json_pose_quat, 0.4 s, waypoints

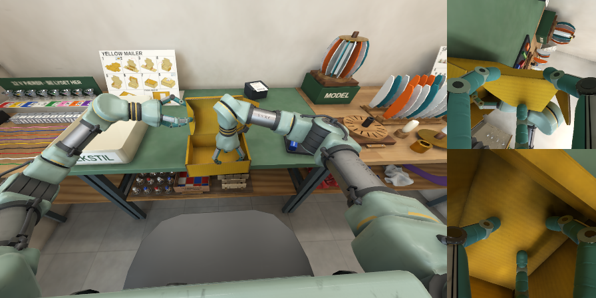R 499 -42 836, 1 0 -100, -100 -6 -1, 67, tips 0 -42 146, 39 24 145, -32 19 145. L 590 115 993, 32 -88 -35, 74 0 68, 71, tips 0 43 147, 37 -21 147, -39 -22 147. Base. Camera 101 -4 1329, 67 -4 -74, -6 -100 0
{"right": {"position": [0.499, -0.042, 0.836], "rotation": [0.003, -0.726, 0.687, -0.004], "gripper": 0.067, "thumb": [0.000, -0.042, 0.146], "index": [0.039, 0.024, 0.145], "middle": [-0.032, 0.019, 0.145]}, "left": {"position": [0.590, 0.115, 0.993], "rotation": [0.558, 0.697, 0.434, -0.117], "gripper": 0.071, "thumb": [0.000, 0.043, 0.147], "index": [0.037, -0.021, 0.147], "middle": [-0.039, -0.022, 0.147]}, "base": [0.000, 0.000, 0.000]}

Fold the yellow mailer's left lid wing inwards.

{"right": {"position": [0.497, -0.042, 0.824], "rotation": [0.000, -0.728, 0.685, 0.000], "gripper": 0.069, "thumb": [0.000, -0.043, 0.147], "index": [0.037, 0.021, 0.146], "middle": [-0.037, 0.021, 0.146]}, "left": {"position": [0.614, 0.180, 0.995], "rotation": [0.560, 0.690, 0.441, -0.125], "gripper": 0.069, "middle": [-0.037, -0.020, 0.147]}}
